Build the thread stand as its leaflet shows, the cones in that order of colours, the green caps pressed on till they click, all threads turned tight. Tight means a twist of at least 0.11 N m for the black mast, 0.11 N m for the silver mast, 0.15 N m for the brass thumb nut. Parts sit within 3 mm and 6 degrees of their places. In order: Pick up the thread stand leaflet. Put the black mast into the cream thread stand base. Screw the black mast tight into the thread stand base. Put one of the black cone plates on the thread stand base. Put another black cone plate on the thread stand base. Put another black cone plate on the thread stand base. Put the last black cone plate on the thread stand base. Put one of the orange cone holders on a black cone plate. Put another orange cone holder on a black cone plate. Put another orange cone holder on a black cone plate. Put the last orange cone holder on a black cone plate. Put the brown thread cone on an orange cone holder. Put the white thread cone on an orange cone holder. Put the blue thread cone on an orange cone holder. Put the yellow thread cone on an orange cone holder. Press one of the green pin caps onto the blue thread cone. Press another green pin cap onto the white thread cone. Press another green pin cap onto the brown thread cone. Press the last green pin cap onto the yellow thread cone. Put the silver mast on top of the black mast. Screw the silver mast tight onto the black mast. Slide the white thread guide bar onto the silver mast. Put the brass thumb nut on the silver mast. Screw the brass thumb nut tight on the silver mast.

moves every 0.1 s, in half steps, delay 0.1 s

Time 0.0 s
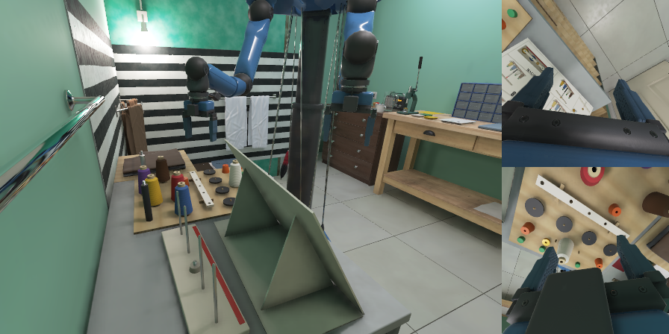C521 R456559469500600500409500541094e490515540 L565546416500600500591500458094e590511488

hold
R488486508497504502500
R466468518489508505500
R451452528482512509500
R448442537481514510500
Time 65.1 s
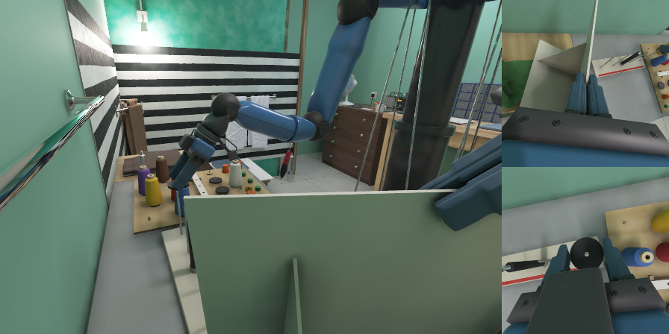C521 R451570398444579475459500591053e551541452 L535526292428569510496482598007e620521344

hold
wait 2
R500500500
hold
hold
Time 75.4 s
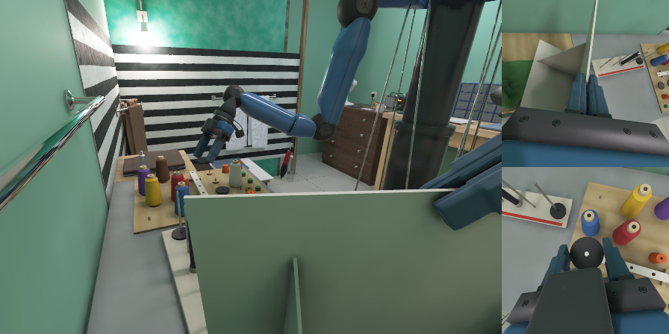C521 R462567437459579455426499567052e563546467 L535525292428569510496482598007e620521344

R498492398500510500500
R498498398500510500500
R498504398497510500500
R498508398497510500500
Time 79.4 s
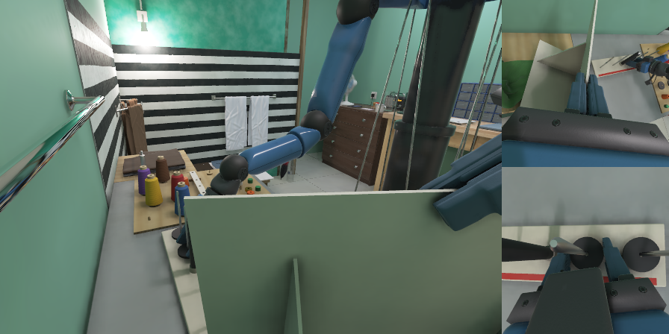C521 R461606378450579464441499581056e552541447 L535526292428569510496482598007e620521344

hold
hold
hold
R519472515
R534448535500504500500
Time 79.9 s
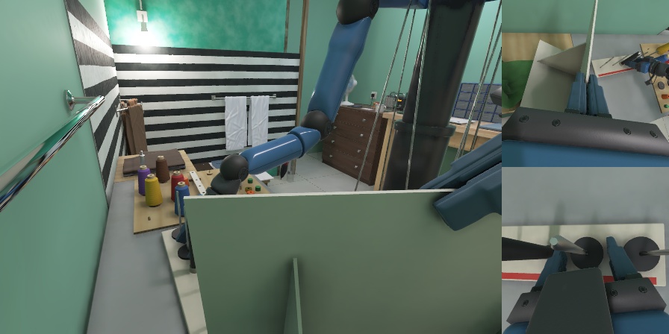C521 R461605378450579464441499581064e552541447 L535526292428569510496482598007e620521344

R534458563500522500500
R525478587500542500500
R514492594500554500500
R503496592500562500500
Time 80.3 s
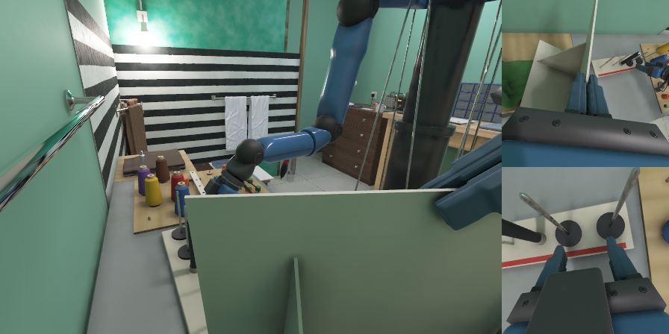C521 R468597393443579476460500592064e563545455 L536525292428568510496482598007e621521344

R499498590500566500500
R501498588500566500500
R503498588500564500500
R505496589502564501500
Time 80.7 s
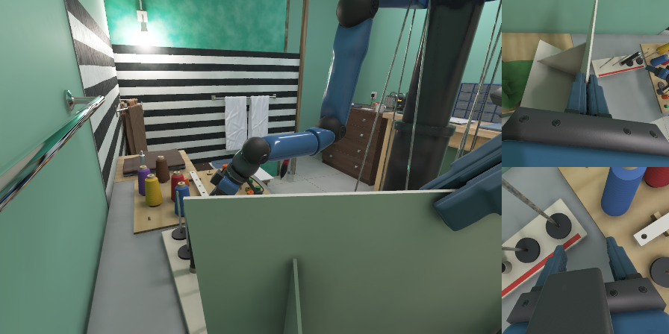C521 R468597413439579505508500600064e567546459 L535526292428569510496482598007e620521344

R505496589502566501500
R506496588500566500500
R506496588500566500500
R508496586500566500500
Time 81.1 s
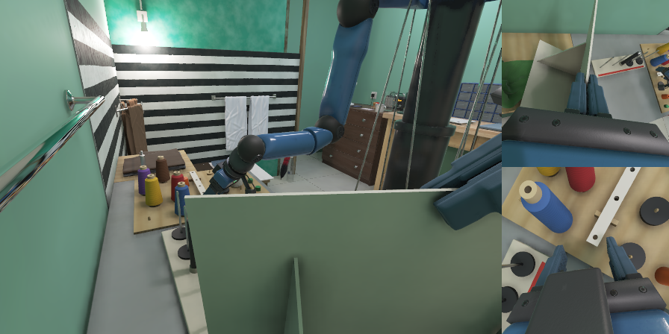C521 R469596432448579533554501584064e566546458 L536525292428569510496482598007e620521344

R510496586501566498500
R512496584503564500500
R511496578502560501500
R510496570500556500500
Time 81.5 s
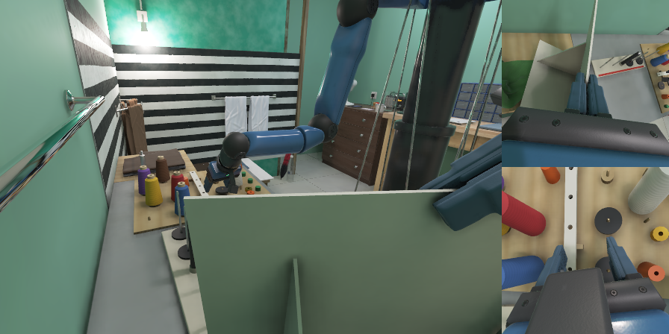C521 R471596451470579554588500548064e560545457 L535526292428569510496482598007e620521344

R509496559500548500500
R509498546500538500500
R505498532500526500500
R505498522501518498500
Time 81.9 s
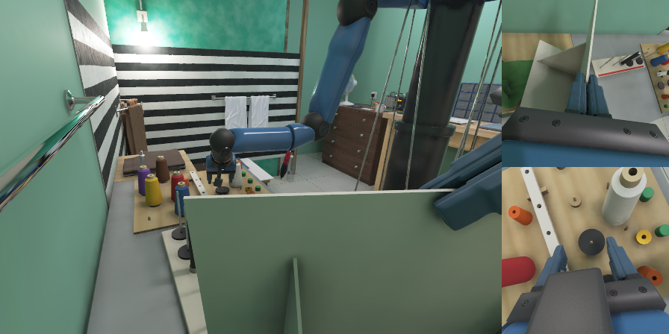C521 R473595463489579560599501516064e554543457 L535525292428569510496482598007e620521344

hold
R500498503500502500500
hold
hold
R504524508
